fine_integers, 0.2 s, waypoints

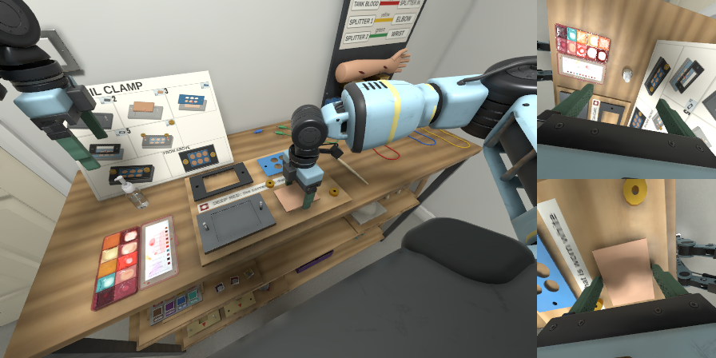R 460 -243 36, -1 -1 -100, -100 -2 1, 86. L 628 174 208, -1 1 -100, 100 4 -1, 110. Base. Head -24 46. Camera 194 -33 434, 63 -28 -72, -41 -91 0
46029,-24271,3626,22319,-21960,47,8624,62805,17437,20805,-21688,-22556,1,11000,0,0,0,-4206,8045

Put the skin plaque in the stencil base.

46029,-24271,4026,22313,-21955,-40,6701,62748,17416,20845,-21693,-22593,112,11000,-1,32,0,-4039,8038
